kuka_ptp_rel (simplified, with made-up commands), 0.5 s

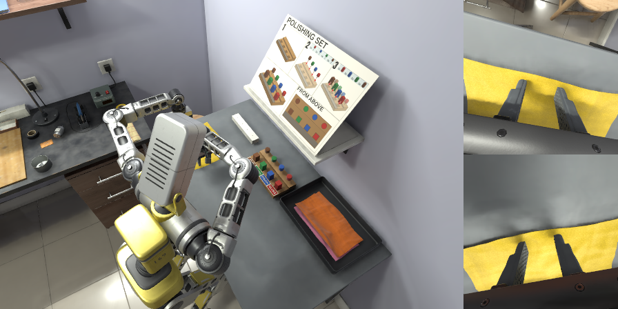R joints 108 -22 -104 69 -67 70 8, 345 215 808, 2 12 -99, -98 20 0, 38. L joints 113 81 -112 96 -83 91 -87, 395 447 809, -1 -6 -100, 98 -21 0, 41. Torso joints 238. Base. Camera -108 -488 1881, 42 47 -78, 74 -67 -1

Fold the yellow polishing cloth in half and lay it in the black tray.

R: PTP_REL {A1 -0.83, A2 -0.27, A3 -0.78, A4 -0.01, A5 -0.52, A6 -0.77, A7 0.16}
L: PTP_REL {A1 -1.04, A2 0.25, A3 -0.28, A4 -0.03, A5 -0.38, A6 -1.24, A7 -0.35}
